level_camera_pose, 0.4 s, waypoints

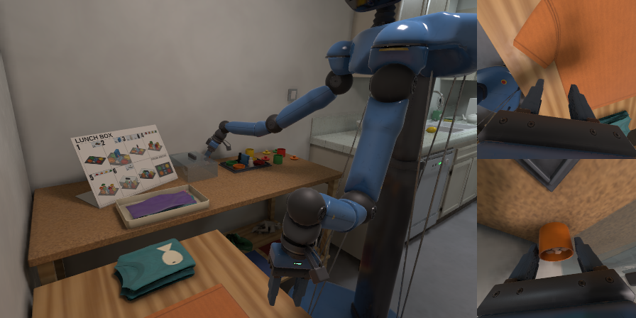R -188 474 1576, -53 85 3, -6 0 -100, 66. L 113 467 490, -12 99 -1, -99 -12 -10, 47. Base. Camera 516, 1 29 96, 100 -2 0
R453619644447585503494500400066 L528617373488599499401488490047 B500500500

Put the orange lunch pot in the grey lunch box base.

R453619644447585503494500400060
